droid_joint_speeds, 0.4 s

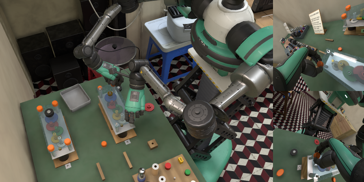R joints 77 40 -87 78 114 -95 -114, 428 -167 145, -1 0 -100, -88 48 1, 16, tips 16 30 124, 24 60 126, 6 62 125, -10 43 56, -22 42 51. L joints 75 18 -93 101 48 -113 137, 426 36 144, -1 0 -100, -56 -83 1, 15, tips 14 -32 124, 23 -63 125, 6 -61 125, -10 -43 56, -22 -41 51. Torso joints 325. Base. Camera 664 627 1085, -26 -58 -77, -91 41 0

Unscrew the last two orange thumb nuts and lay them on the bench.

[0.00, 0.01, 0.00, 0.01, -0.01, 0.01, 0.01, 0.85, 0.002, -0.026, 0.007, 0.004, 0.020, 0.006, 0.000, 0.010, 0.007, 0.000, 0.000, 0.000, 0.000, 0.000, 0.000, 0.04, 0.00, -0.04, 0.00, 0.05, 0.03, 0.03, 0.98, -0.005, 0.041, 0.014, 0.006, -0.021, 0.006, 0.000, -0.014, 0.004, 0.000, 0.000, 0.000, 0.000, 0.000, 0.000, 0.000, 0.000, 0.000, 0.000]
